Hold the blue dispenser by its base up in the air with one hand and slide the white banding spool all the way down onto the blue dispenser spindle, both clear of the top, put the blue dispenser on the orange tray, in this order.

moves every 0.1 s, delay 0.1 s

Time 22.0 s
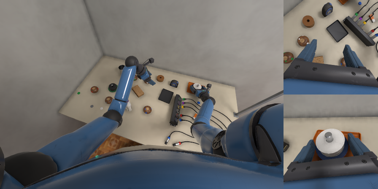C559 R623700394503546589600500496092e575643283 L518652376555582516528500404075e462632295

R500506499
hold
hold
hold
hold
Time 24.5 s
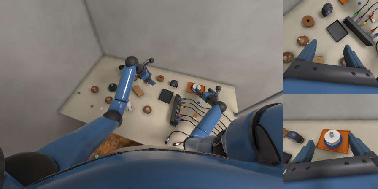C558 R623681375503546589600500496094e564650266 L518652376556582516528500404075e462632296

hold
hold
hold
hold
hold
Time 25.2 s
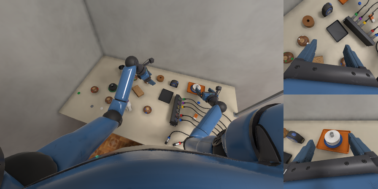C558 R623680375503545589600500496094e564650266 L518652376556582516528500404075e462632296

done
